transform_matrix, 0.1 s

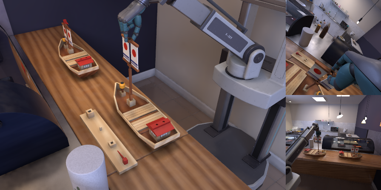R 659 -149 382, 3 1 -100, 100 -8 3, 0, tips 16 34 122, 15 65 123, 7 32 70, -8 29 64, -17 31 57. Base. Camera 1161 624 787, -47 -65 -60, -81 59 0
matrix: 0.083 0.996 0.034 0.659 0.996 -0.083 0.012 -0.149 0.015 0.033 -0.999 0.382; gripper: 0.000; thumb: 0.016 0.034 0.122; index: 0.015 0.065 0.123; middle: 0.007 0.032 0.070; ring: -0.008 0.029 0.064; little: -0.017 0.031 0.057
base: 0.000 0.000 0.000

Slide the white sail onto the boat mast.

matrix: 0.083 0.996 0.042 0.660 0.997 -0.083 0.006 -0.150 0.010 0.041 -0.999 0.378; thumb: 0.017 0.043 0.119; index: 0.017 0.055 0.121; ring: -0.008 0.029 0.062; little: -0.016 0.031 0.058
